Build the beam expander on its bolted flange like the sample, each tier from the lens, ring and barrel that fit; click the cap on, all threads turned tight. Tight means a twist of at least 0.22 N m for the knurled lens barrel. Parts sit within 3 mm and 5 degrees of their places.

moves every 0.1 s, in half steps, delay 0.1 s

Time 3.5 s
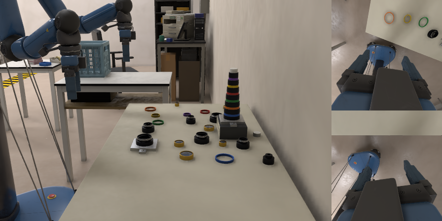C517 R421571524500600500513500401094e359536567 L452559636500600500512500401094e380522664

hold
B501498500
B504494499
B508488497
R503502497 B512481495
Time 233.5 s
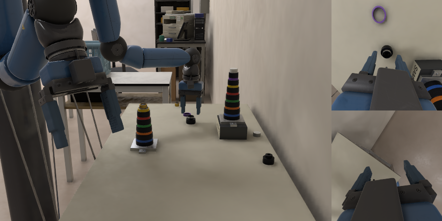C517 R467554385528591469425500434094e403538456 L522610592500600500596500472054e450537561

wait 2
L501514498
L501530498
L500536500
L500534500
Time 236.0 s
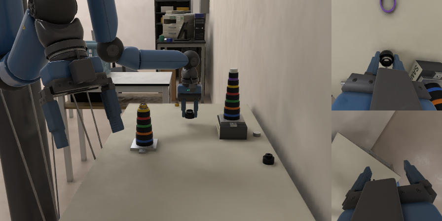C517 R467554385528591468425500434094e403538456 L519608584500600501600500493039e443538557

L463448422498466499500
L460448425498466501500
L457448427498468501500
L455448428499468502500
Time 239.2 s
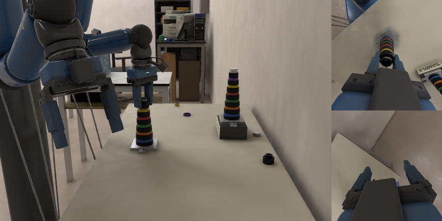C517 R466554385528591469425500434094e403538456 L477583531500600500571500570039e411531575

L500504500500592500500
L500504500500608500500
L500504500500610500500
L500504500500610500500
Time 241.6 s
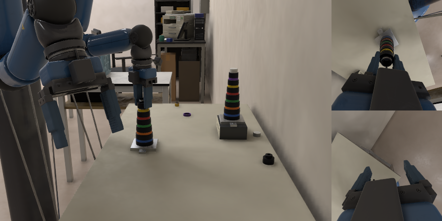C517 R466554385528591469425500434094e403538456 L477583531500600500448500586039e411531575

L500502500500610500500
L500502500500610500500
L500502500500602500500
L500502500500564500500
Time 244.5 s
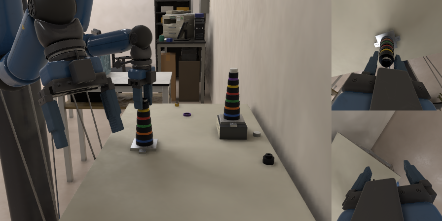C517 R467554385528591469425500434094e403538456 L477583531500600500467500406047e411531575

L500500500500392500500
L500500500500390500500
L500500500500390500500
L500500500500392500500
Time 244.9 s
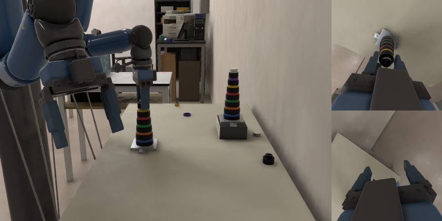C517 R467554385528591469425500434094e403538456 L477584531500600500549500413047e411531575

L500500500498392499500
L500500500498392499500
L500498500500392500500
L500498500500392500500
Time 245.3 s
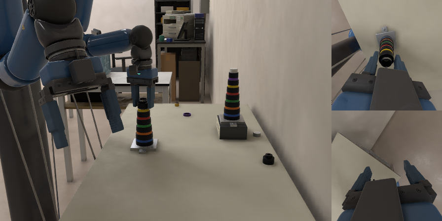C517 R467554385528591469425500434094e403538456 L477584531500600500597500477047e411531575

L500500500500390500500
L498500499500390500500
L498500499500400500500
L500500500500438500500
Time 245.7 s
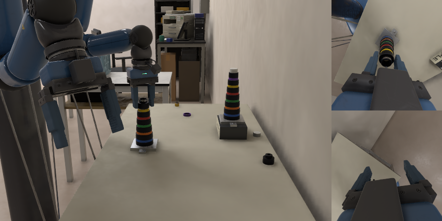C517 R467554385528591469425500434094e403538456 L477583531500600500582500557047e411531575

hold
hold
L500500500500500500484
hold
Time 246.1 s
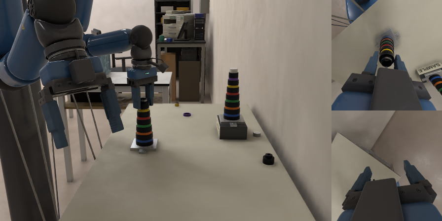C517 R467554385528591469425500434094e403538456 L477584531500600500571500571047e411531575

hold
hold
hold
hold
L500498500500548500500
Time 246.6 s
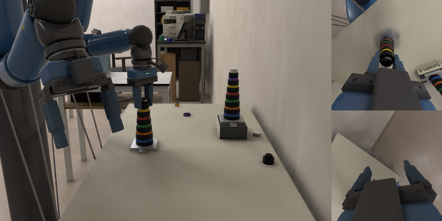C517 R467554385528591469425500434094e403538456 L477584531500600500571500571039e411531575

L500498500500594500500
L500498500500606500500
L500498500500608500500
L500498500500610500500
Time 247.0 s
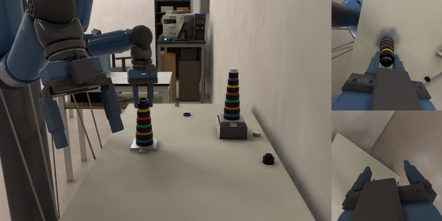C517 R467554385528591469425500434094e403538456 L477584531500600500600500502039e411531575

L500498500500608500500
L500498500500608500500
L500498500500610500500
L500498500500608500500
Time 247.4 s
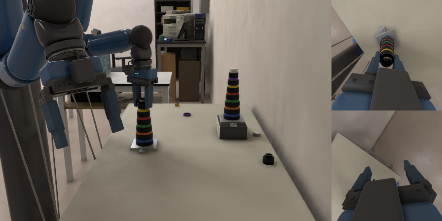C517 R467554385528591469425500434094e403538456 L477584531500600500568500427039e411531575

L500498500500608500500
L502498501500610500500
L502498501500610500500
L502498501500608500500
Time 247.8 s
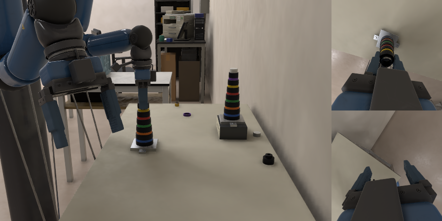C517 R466554385528591469425500434094e403538456 L477584531500600500491500400039e411531575

L502498499500608500500
L501498498500608500500
L501498498500608500500
L501498498500608500500
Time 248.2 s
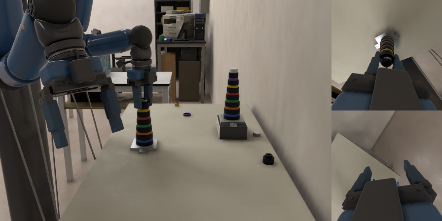C517 R467554385528591468425500434094e403538456 L477584532500600500420500440039e411531575

L501498498500608500500
L501498498500610500500
L501498498500610500500
L501498498500608500500
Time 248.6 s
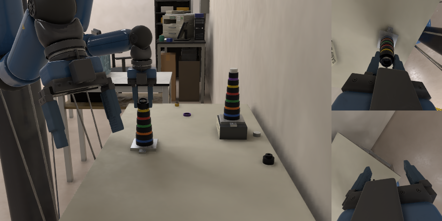C517 R467554385528591468425500434094e403538456 L477584532500600500402500519039e411531575

L501498498500608500500
L501498498500608500500
L499498498500610500500
L499498498500610500500
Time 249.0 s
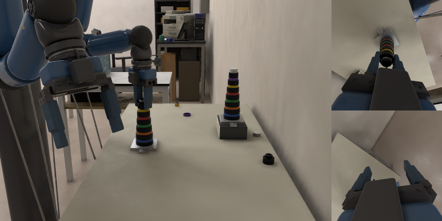C517 R467554385528591468425500434094e403538456 L477584532500600500449500586039e410531575

L498496499500608500500
L498496499500608500500
L498496499500602500510
L498496499500564500508
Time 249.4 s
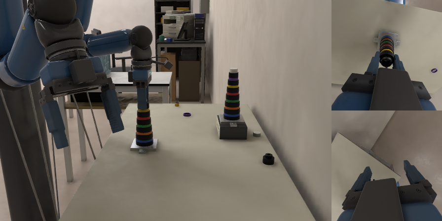C517 R467554385528591469425500434094e403538456 L477584531500600500527500596039e410531575

hold
hold
L500500500500492500500
L500500500500454500500
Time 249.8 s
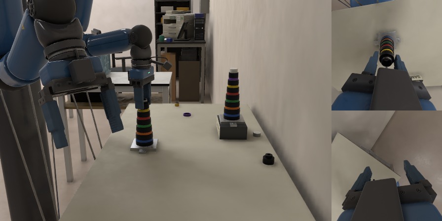C517 R466554385528591469425500434094e403538456 L477583531500600500534500594047e410531575

L500500500500412500500
L500500500500394500500
L500500500500392500500
L500500500500392500500
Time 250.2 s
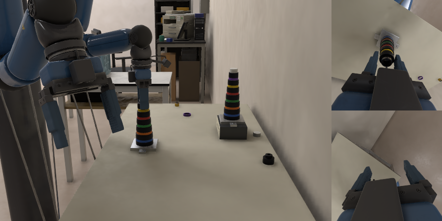C517 R467554385528591469425500434094e403538456 L477583531500600500461500592047e410531575

L500500500500392500500
L500500500500392500500
L500500500500390500500
L500500500499390502500
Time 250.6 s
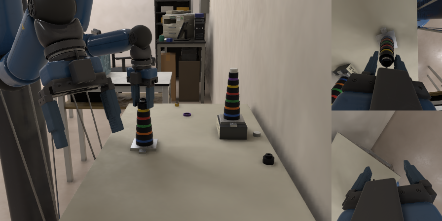C517 R467554385528591469425500434094e403538456 L477584531501600500405501533047e411531575

L500500500499392502500
L500500500500392500500
L500498500500392500500
L500498500500392500500
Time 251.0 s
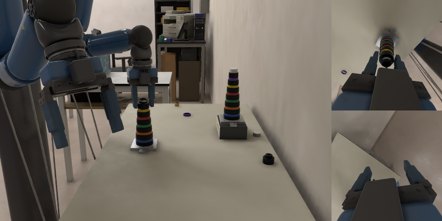C517 R467554385528591469425500434094e403538456 L477583531500600500412500452047e411531575

L500500500500392500500
L500500500500390500500
L500500500500390500500
L500500500500392500500
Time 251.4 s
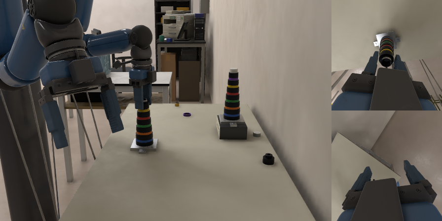C517 R467554385528591469425500434094e403538456 L477584531500600500478500403047e411531575

L500500500500392500500
L500498500500392500500
L500498500500392500500
L500500500500392500500
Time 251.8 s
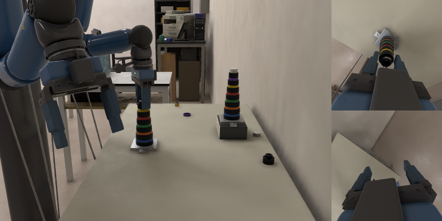C517 R467554385528591469425500434094e403538456 L477583531500600500557500418047e411531575

L500500500500392500500
L500500500500392500500
L500500500500392500500
L500500500500390500500
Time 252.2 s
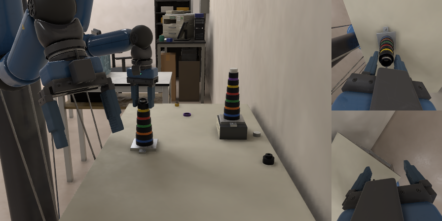C517 R467554385528591469425500434094e403538456 L477584531500600500599500487047e411531575

L500498500501390498500
L498498499501392498500
L498500501500400500500
L499500502500438500500
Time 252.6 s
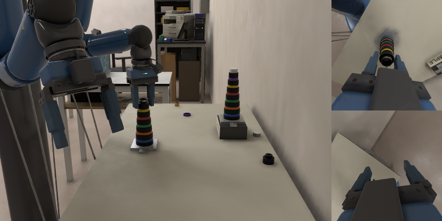C517 R467554385528591469425500434094e403538456 L477583531500600500577500564047e411531575

hold
L500500500500498500500
L500500500500500500484
hold
hold
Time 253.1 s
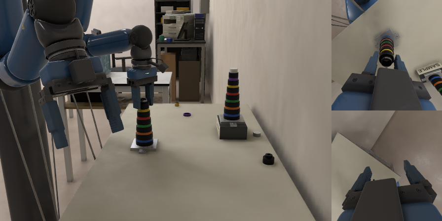C517 R467554385528591469425500434094e403538456 L477584531500600500571500571047e411531575

hold
hold
hold
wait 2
L500500500500546500500
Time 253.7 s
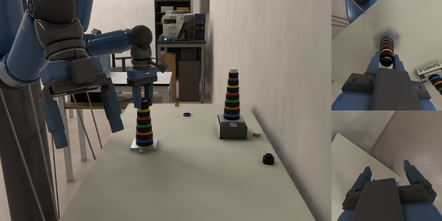C517 R467554385528591469425500434094e403538456 L477583531500600500571500571039e411531575

L500500500500594500500
L500500500500608500500
L500500500500608500500
L500500500500608500500
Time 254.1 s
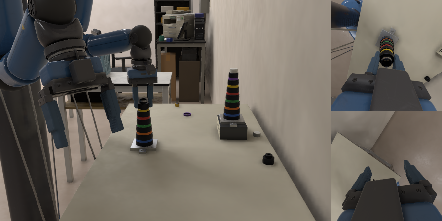C517 R467554385528591469425500434094e403538456 L477584531500600500600500502039e411531575

L500500500500608500500
L500500500500608500500
L500500500500610500500
L500500500500610500500
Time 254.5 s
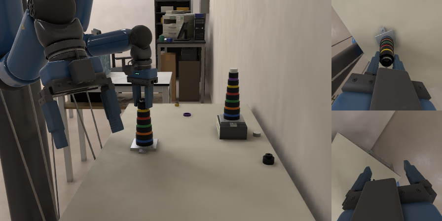C517 R467554385528591469425500434094e403538456 L477584531500600500568500427039e410531575

L500498500500608500500
L500498500500608500500
L500498500500610500500
L500498500500610500500
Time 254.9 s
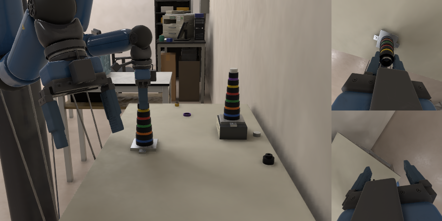C517 R467554385528591469425500434094e403538456 L477584531500600500491500400039e410531575

L500498500500608500500
L500498500500608500500
L500498500500608500500
L500498500500608500500
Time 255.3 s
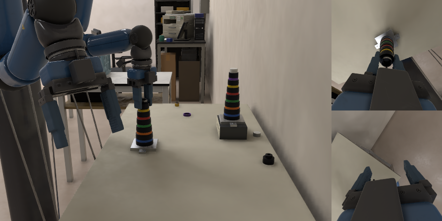C517 R467554385528591469425500434094e403538456 L477584531500600500420500440039e410531575

L500498500500610500500
L500498500500610500500
L500498500500608500500
L500498500500608500500
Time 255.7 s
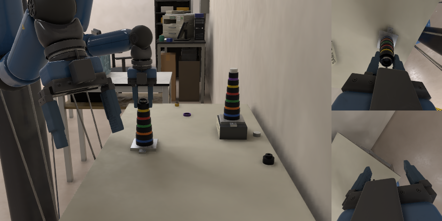C517 R467554385528591469425500434094e403538456 L477584531500600500402500519039e411531575

L500498500500608500500
L500498500500610500500
L500498500500610500500
L500498500500608500500
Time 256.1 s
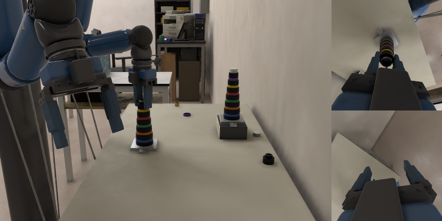C517 R467554385528591469425500434094e403538456 L477584531500600500449500586039e411531575

L500498500500608500500
L500498500500608500500
L500498500500600500510
L500498500500562500508
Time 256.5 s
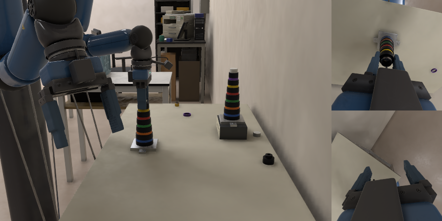C517 R467554385528591469425500434094e403538456 L477584531500600500527500596039e411531575

L500498500500522500500
hold
L500498500500492500500
L500500500500452500500
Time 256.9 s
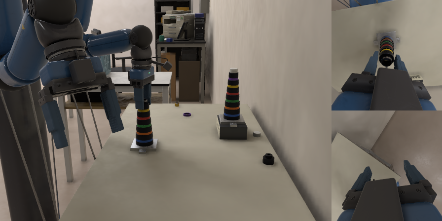C517 R467554385528591469425500434094e403538456 L477583531500600500534500594047e411531575

L500500500500412500500
L500500500500394500500
L500500500500392500500
L500500500500392500500
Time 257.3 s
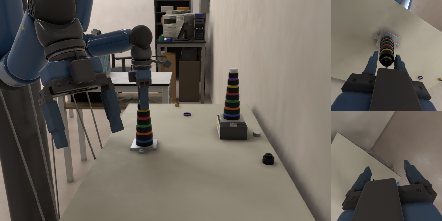C517 R467554385528591469425500434094e403538456 L477584531500600500461500592047e411531575

L500498500500392500500
L498498499500392500500
L498500499500392500500
L500500500500390500500
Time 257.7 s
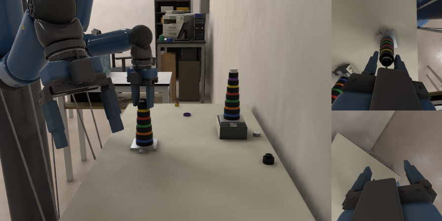C517 R467554385528591469425500434094e403538456 L477583531500600500406500533047e411531575

L500500500500390500500
L500500500500392500500
L500500500500400500500
L500500500500438500500
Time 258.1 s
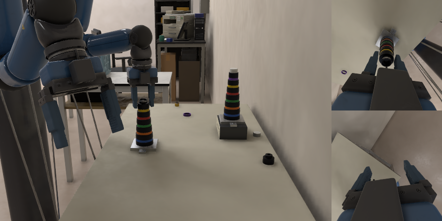C517 R467554385528591469425500434094e403538456 L477584531500600500411500454047e411531575

L500500500500480500500
hold
L500498500500500500484
hold
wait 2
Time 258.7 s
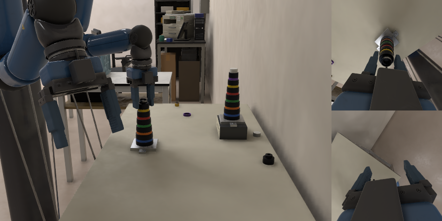C517 R467554385528591469425500434094e403538456 L477583531500600500416500446047e411531575

hold
hold
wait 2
L500500500500544500490
L500500500500588500500
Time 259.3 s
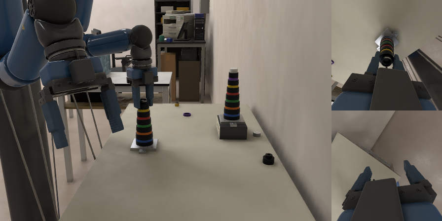C517 R467554385528591469425500434094e403538456 L477583531500600500414500450039e411531575

L500500500500602500500
L500500500500602500500
L500500500500604500500
L500500500500604500500
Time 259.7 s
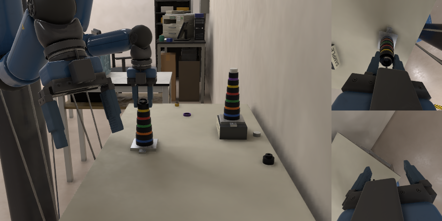C517 R466554385528591469425500434094e403538456 L477583531500600500403500525039e411531575

L500500500500602500500
L500500500500604500500
L500500500500604500500
L500500500500598500500
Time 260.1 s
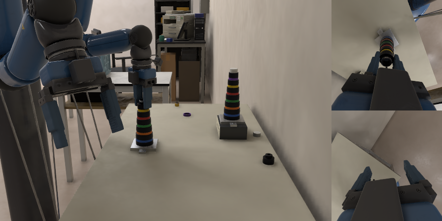C517 R466554385528591469425500434094e403538456 L477583531500600500450500586039e411531575

L500500500500562500500
L500500500500524500500
hold
hold
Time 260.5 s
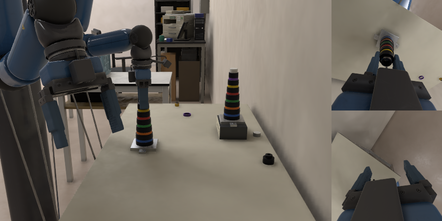C517 R467554385528591469425500434094e403538456 L477583531500600500484500599039e411531575

L500500500500516500500
L500500500500526500500
L500500500500520500500
hold
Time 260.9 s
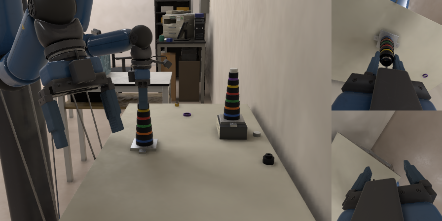C517 R467554385528591469425500434094e403538456 L477584531500600500495500600039e411531575

hold
L500500500500516500500
L500500500500526500500
L500500500500520500500
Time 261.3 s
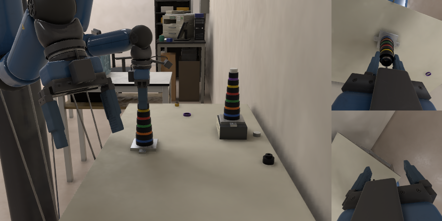C517 R467554385528591469425500434094e403538456 L477584531500600500502500600039e411531575

hold
hold
L500500500500506500510
L500500500500504500508
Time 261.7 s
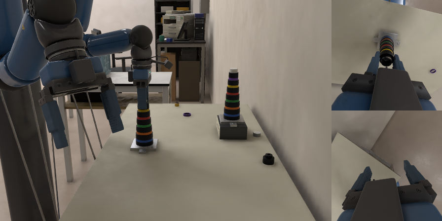C517 R467554385528591469425500434094e403538456 L477584531500600500507500600039e411531575

hold
hold
hold
hold
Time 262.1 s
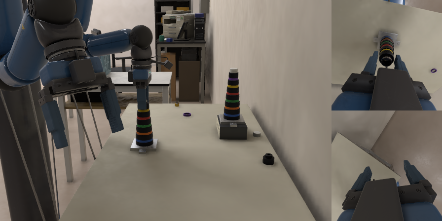C517 R467554385528591469425500434094e403538456 L477584531500600500508500600047e411531575

hold
hold
L500482500500494500500
L501464502500486500500
L515456514500480500500
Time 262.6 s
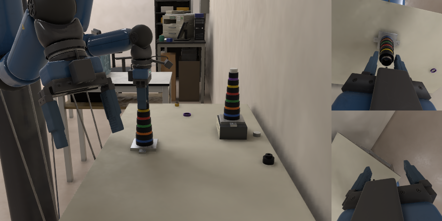C517 R467554385528591469425500434094e403538456 L477581531500600500505500600047e411531575

L531456531500474500488
L548474552500470500500
L561498568500470500500
L563512576502472501500
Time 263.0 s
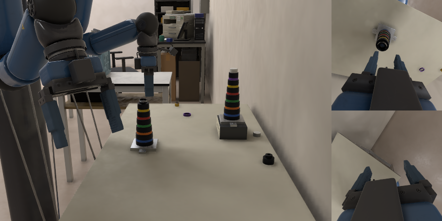C517 R466554385528591469425500434094e403538456 L486574540500600499485501599046e413533564

L562518580502472501500
L557524581502470499500
L555528583502470499500
L548528585502472501500
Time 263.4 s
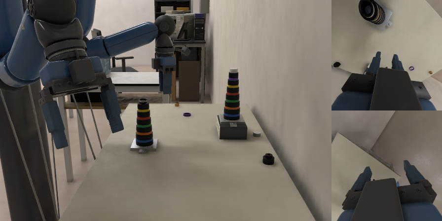C517 R467554385528591469425500434094e403538456 L499578557500600499463501593035e423536555

L545528588502472499500
L541528589502470499500
L536530590502470501500
L532530591502470501500
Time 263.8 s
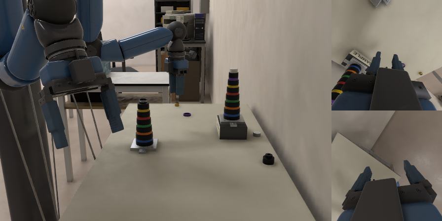C517 R467554385528591469425500434094e403538456 L509584577500600499443501582035e435538555

L527530594502470499500
L521530594502472499500
L516528595502472501500
L512528596502470501500
